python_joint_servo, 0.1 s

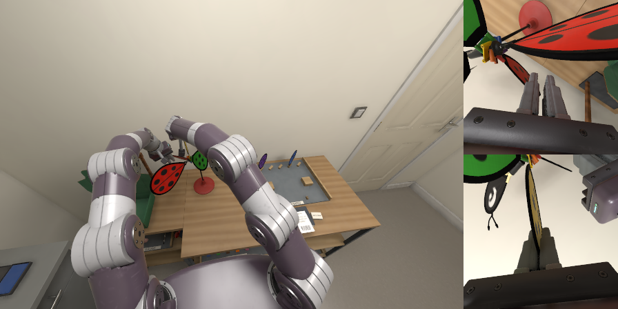R joints -33 45 -5 68 143 -32 -133, 654 117 488, 74 11 -67, -17 99 -3, 7. L joints 7 40 20 57 19 47 -1, 643 210 346, 32 -21 -93, -25 92 -29, 12. Torso joints 852. Base. Camera 25 -12 933, 71 -12 -69, -17 -99 0
right.servo_j([-0.584, 0.792, -0.095, 1.181, 2.501, -0.564, -2.317])
right.gripper.move(0.007)
left.servo_j([0.128, 0.696, 0.354, 0.991, 0.337, 0.828, -0.018])
left.gripper.move(0.012)
torso.move(0.852)
base.move(0.000, 0.000, 0.000)

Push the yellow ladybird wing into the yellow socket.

right.servo_j([-0.585, 0.791, -0.091, 1.185, 2.492, -0.559, -2.307])
right.gripper.move(0.000)
